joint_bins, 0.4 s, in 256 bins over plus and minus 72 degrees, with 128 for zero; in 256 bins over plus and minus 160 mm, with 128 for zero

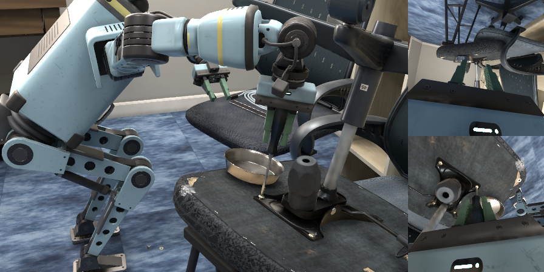R joints 51 115 -16 64 114 -100 -96, 367 -728 811, -12 2 -99, -90 41 11, 26. L joints 120 6 -84 111 57 -42 25, 419 -226 707, 4 -87 -50, 100 5 0, 40. Torso joints 122. Camera -22 -1484 1227, 27 86 -44, 96 -29 1

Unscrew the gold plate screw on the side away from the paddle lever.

135 122 133 129 119 124 43 0 128 128 128 128 128 128 128 94 127
